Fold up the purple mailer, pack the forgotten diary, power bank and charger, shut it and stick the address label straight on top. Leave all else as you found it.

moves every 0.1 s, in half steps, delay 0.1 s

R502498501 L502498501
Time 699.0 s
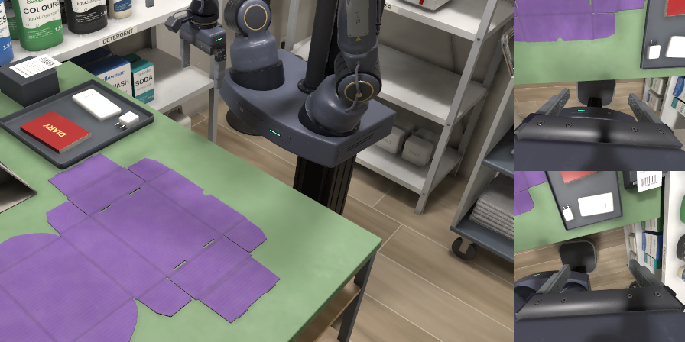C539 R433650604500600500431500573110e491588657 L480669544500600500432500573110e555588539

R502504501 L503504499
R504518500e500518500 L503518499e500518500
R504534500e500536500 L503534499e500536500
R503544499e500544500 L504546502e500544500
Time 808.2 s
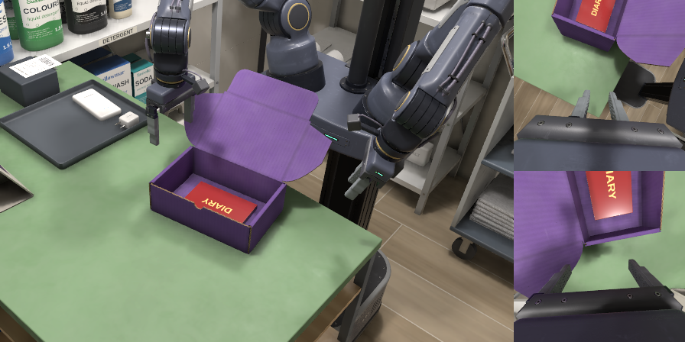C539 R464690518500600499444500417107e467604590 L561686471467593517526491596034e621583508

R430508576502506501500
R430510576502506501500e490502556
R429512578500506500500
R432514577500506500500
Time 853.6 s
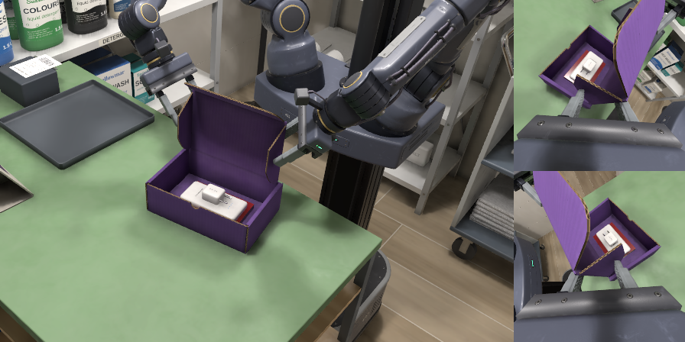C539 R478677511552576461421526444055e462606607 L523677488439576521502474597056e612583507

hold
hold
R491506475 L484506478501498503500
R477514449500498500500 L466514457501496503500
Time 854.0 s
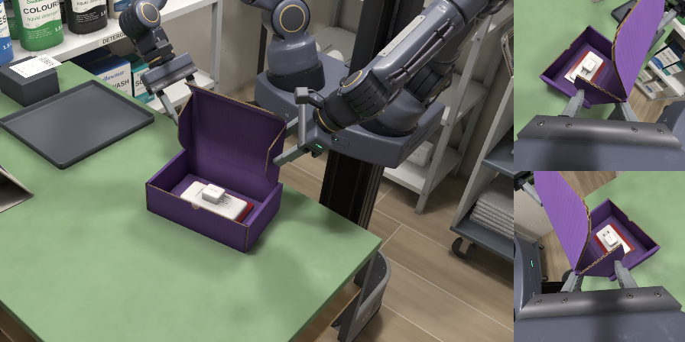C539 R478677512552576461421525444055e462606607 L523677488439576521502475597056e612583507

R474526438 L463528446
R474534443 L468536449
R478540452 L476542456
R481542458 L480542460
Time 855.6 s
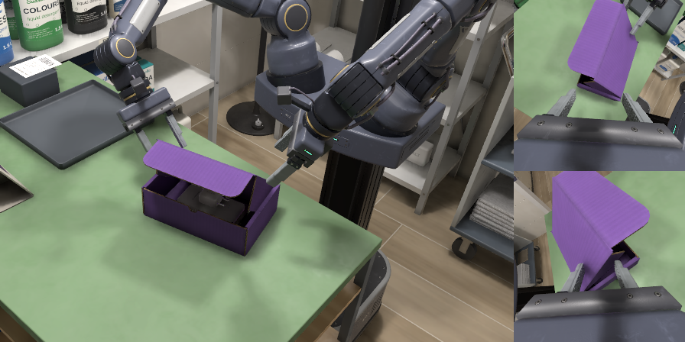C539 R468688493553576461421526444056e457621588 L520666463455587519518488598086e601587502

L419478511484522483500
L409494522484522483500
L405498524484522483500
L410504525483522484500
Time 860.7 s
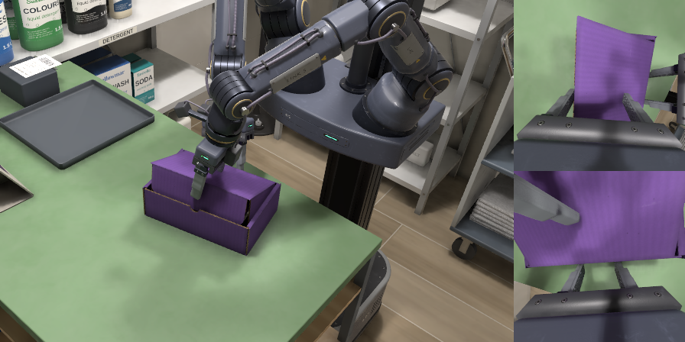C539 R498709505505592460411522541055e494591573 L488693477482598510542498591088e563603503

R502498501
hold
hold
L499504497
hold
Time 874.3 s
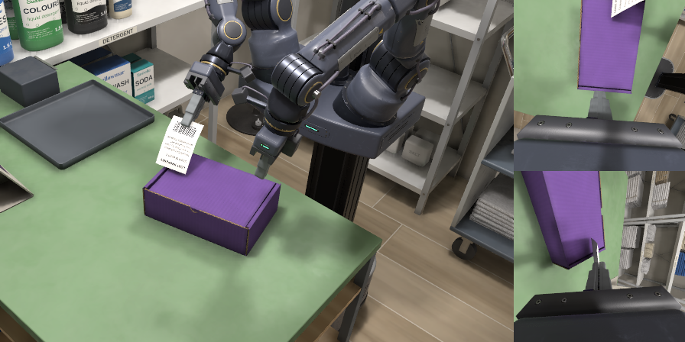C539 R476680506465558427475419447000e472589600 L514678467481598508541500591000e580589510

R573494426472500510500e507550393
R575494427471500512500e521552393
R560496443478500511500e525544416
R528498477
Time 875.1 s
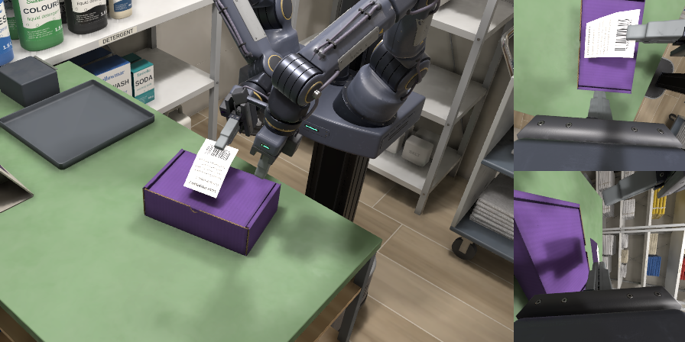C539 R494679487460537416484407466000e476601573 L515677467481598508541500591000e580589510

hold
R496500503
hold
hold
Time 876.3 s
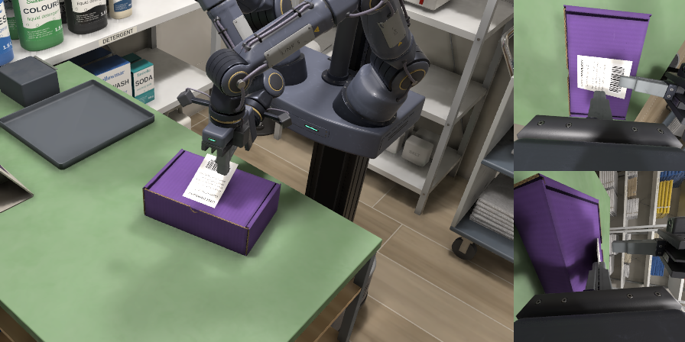C539 R495693491461537416484407466000e474610566 L494689481500600500542500591000e558595515

hold
hold
hold
hold
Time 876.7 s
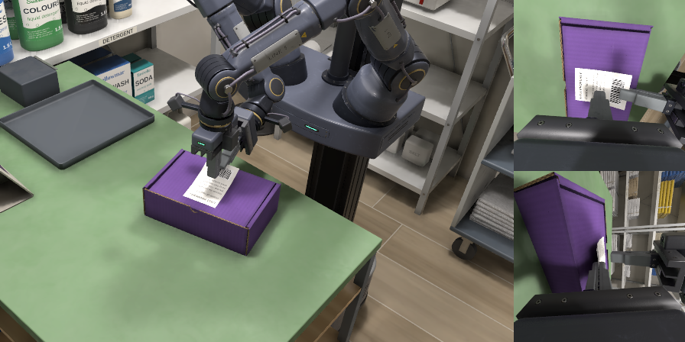C539 R495695492461537416484407466000e474613563 L491692482500600500542500591000e553598515

hold
L499500502
hold
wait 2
R501498503500500500514
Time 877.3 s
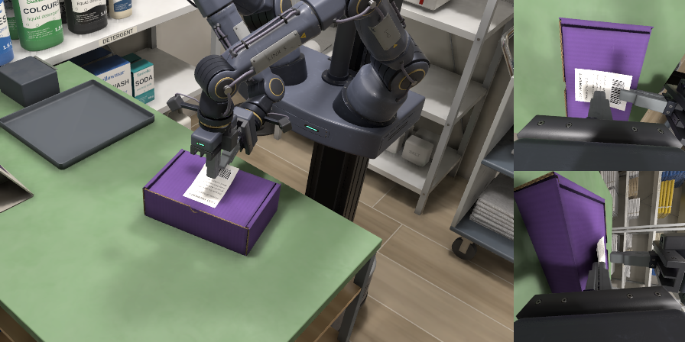C539 R495695492461537416484407466000e474613564 L491692482499600500542500591000e553598515

hold
hold
hold
hold
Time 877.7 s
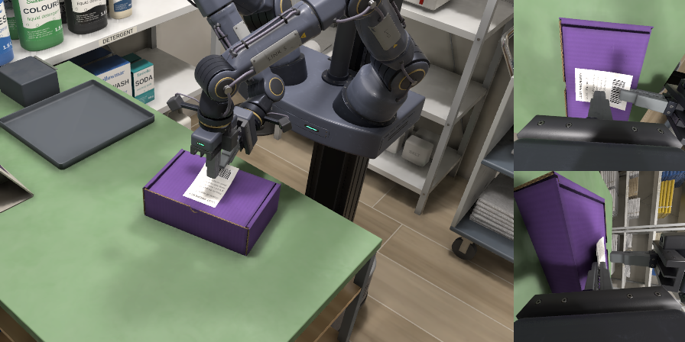C539 R495695492461538416484407466002e474613564 L491692482499600500542500591000e553598515

hold
L501508503
L501528503501498498500
L502538501
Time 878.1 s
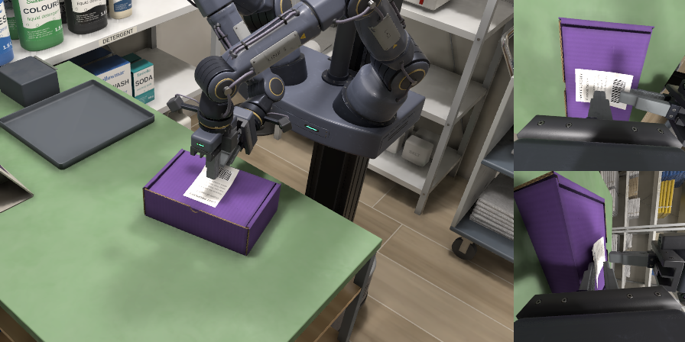C539 R495695492461537416484407466014e474613564 L491693482499600500542500591000e553599515

L502532501
L501520503
L503512504
R508496518 L502508501
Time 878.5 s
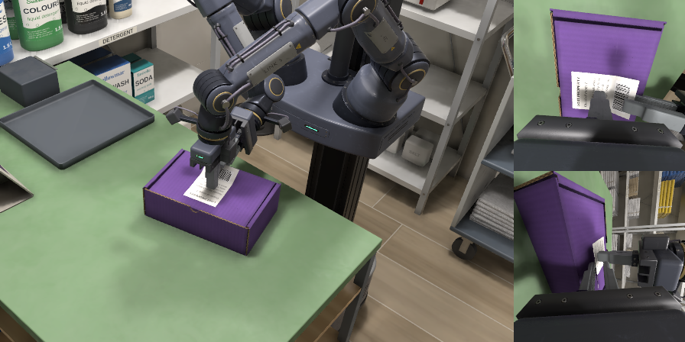C539 R495695492460538416484407466014e474613564 L491700483500600501541499591000e551602514

R521490545 L502506501
R529492561503500499500e504488505
R530506563509498496500e502492505
R522528548515498492500e497502501
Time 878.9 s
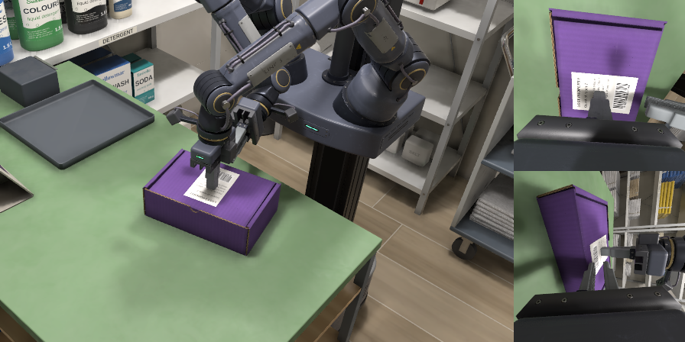C539 R499694502461539417483408464014e475611564 L491700483500600501541499591000e551602514

R510550519518500492500e494520490
R499554497513500493500
R496538491
R497516494
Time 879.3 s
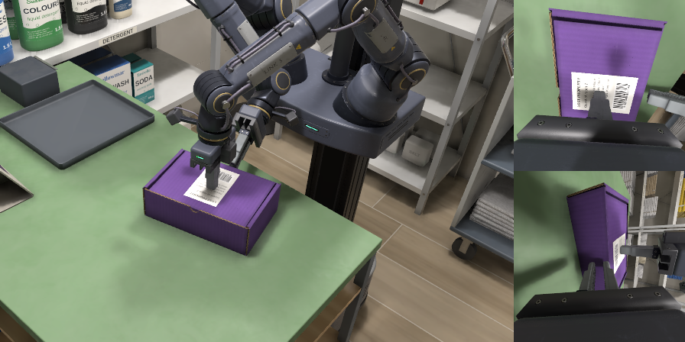C539 R501704505464549421479413455014e474614563 L491700483500600501541499591000e551602514

R499504497502500501500
hold
hold
hold
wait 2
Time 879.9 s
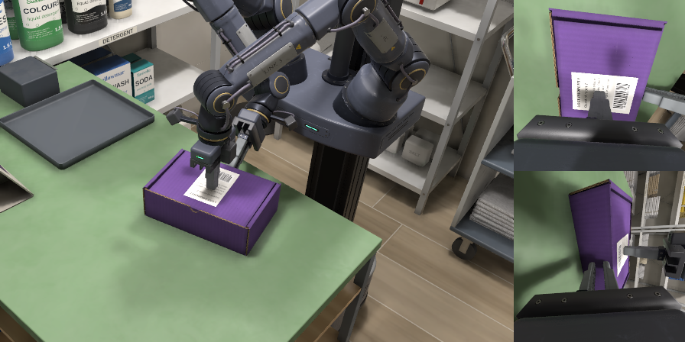C539 R500706504464550421479413455014e474615562 L491700483500600501541499591000e551602514

R503498499
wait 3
L502498501
hold
hold
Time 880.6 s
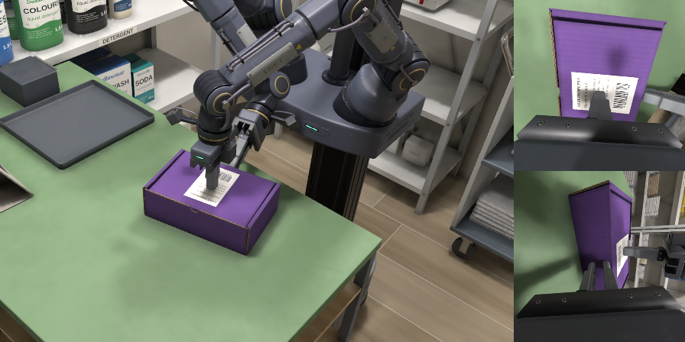C539 R501705504464550421479413455014e474615561 L491700483500600501541499591000e551602514

hold
L501498503500500500540
L501500503500500500540
L501500503500500500540
L501498503500500500540
L501498503500500500540
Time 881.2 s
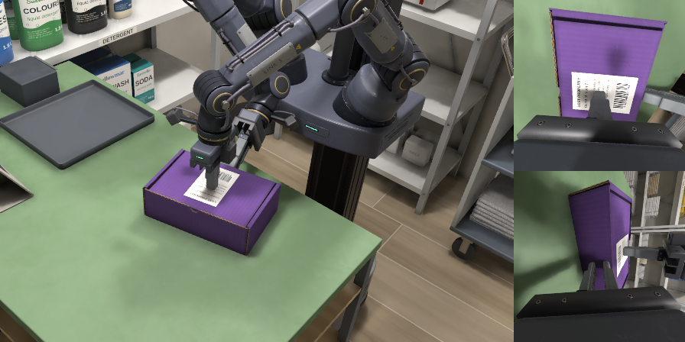C539 R501705504464550421479413455014e474615561 L491700483500600501541499591000e551602514

L501500503500500500540
L502500501500500500540
L504500502500500500540
L503500504500500500540
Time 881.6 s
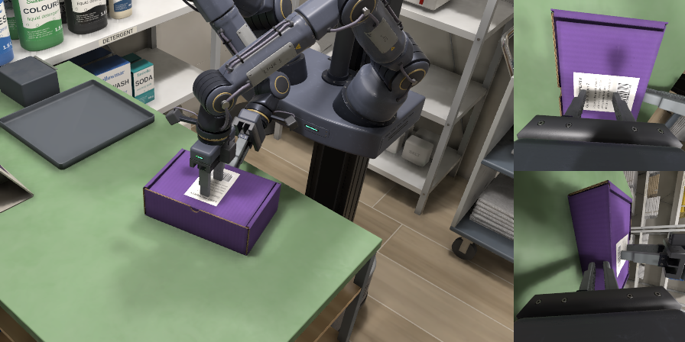C539 R501705504464550421479413454014e474615561 L490700482500600501541499591056e551602514

L503502504500500500536
hold
hold
hold
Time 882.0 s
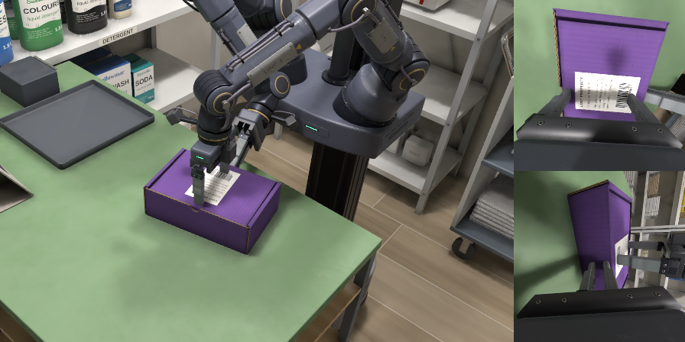C539 R501705504464550421479413454014e474615561 L491700482500600501541499591105e551602514

hold
R513476527512500495540 L504466502
R526452553524500488540 L509432500
R536444564528500486540e510412575 L529418497497500501500
R538450561527500487540e510426575 L553428490
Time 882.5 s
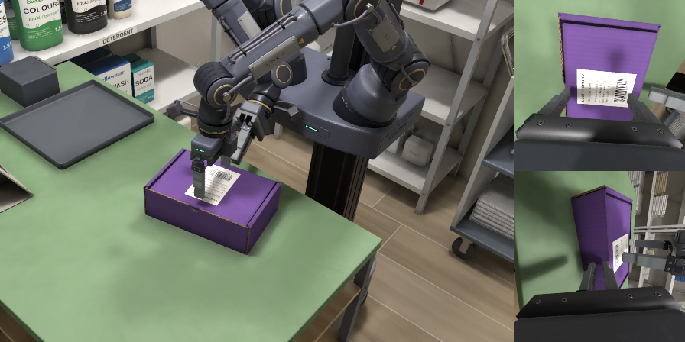C539 R503700509466558426476418447019e475607568 L491693482500600501541499591106e553599515

R527470539518500492526 L570440483
L577450482
R502500501503500499500 L577454482
L576452484
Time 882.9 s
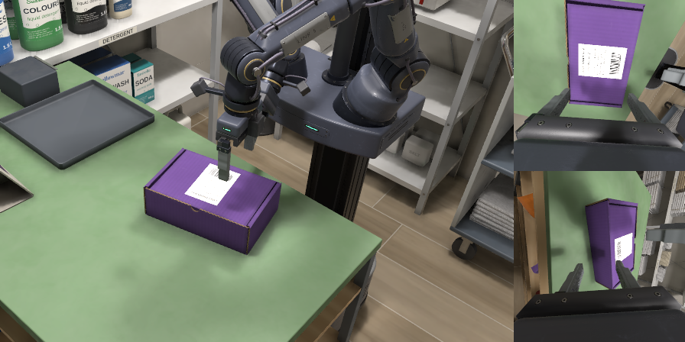C539 R508694518470569434471427438060e477596578 L503681480500600500541500591106e566590517

R501498503 L576450484
L574454485
L548472491
L517490498
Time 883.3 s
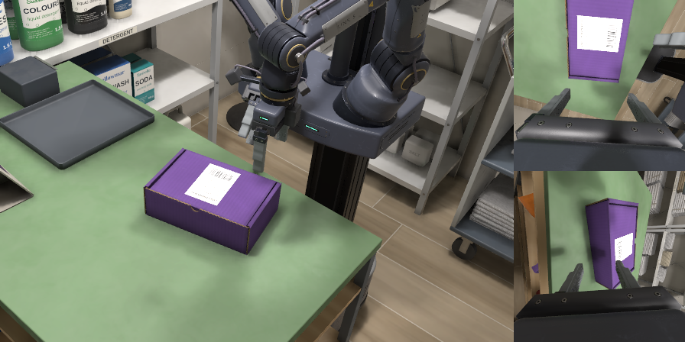C539 R508694517470569434471428437060e477596578 L521670475500600500541500591106e580584519

hold
hold
hold
hold
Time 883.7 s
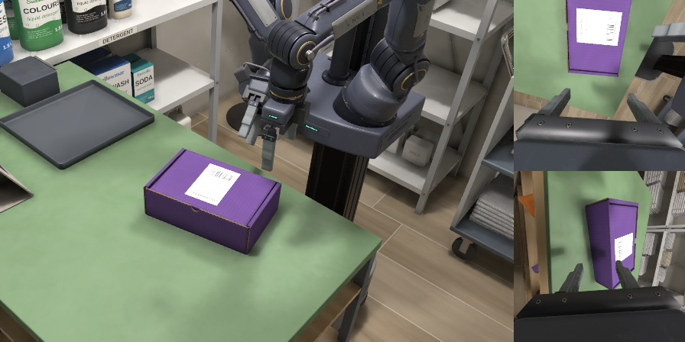C539 R508694517470569434471428437060e477596578 L523669475500600500541500591106e582583519

hold
hold
hold
hold
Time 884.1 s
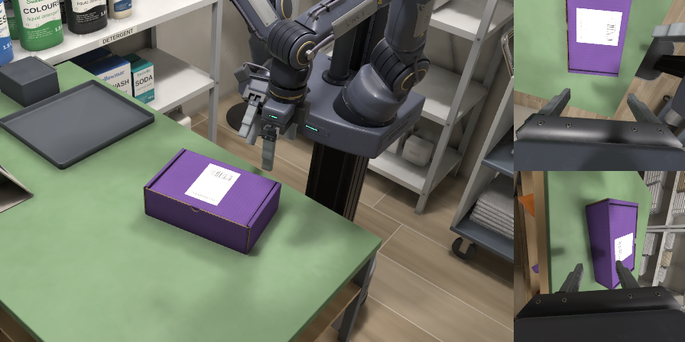C539 R508694517470569434471428437060e477596578 L523669475500600500541500591106e582583519

hold
hold
hold
hold
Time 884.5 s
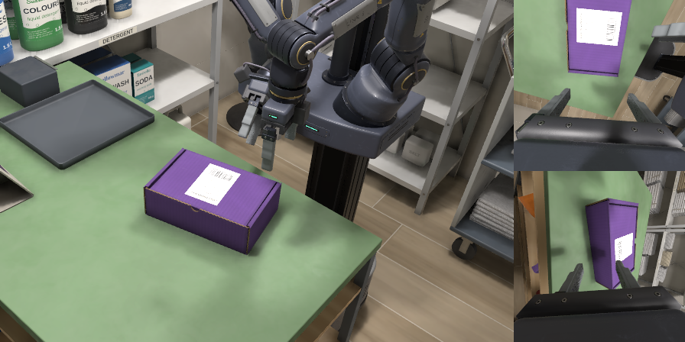C539 R508694517470569434471428437060e477596578 L523669475500600500541500591106e582583519

done
